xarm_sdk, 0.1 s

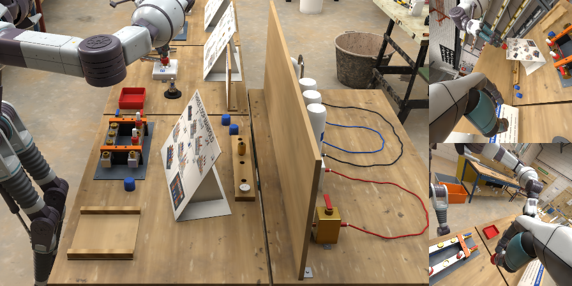R 576 60 395, 1 0 -100, -50 87 -1, 4, tips 21 45 153, 30 67 154, 5 72 155. L 546 367 341, 45 13 -88, -54 83 -15, 36, tips 21 -30 153, 30 -86 154, 6 -86 154. Base. Camera 731 -1712 1185, 2 83 -56, 100 -2 1
right.set_servo_cartesian([576.2, 60.4, 395.4, -179.7, 0.8, -149.9])
right.set_gripper_position(26)
right.move_thumb(21.4, 45.5, 153.0)
right.move_index(30.1, 67.2, 153.7)
right.move_middle(5.5, 71.8, 154.6)
left.set_servo_cartesian([546.4, 366.8, 340.8, -170.4, 26.2, -142.7])
left.set_gripper_position(258)
left.move_thumb(21.3, -29.6, 152.9)
left.move_index(29.8, -85.9, 154.4)
left.move_middle(5.8, -86.1, 154.4)
base.move(0.0, 0.0, 0.0)

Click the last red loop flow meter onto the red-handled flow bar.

right.set_servo_cartesian([550.0, 51.7, 363.1, -180.1, 0.1, -134.9])
right.set_gripper_position(0)
right.move_thumb(19.9, 53.6, 150.3)
right.move_index(29.6, 64.1, 152.4)
right.move_middle(6.1, 65.6, 151.7)
left.set_servo_cartesian([546.5, 366.7, 340.5, -170.4, 26.2, -142.7])
left.move_thumb(21.2, -29.7, 152.9)
left.move_index(30.0, -86.5, 154.4)
left.move_middle(6.0, -86.7, 154.3)
base.move(0.0, 0.1, 0.0)
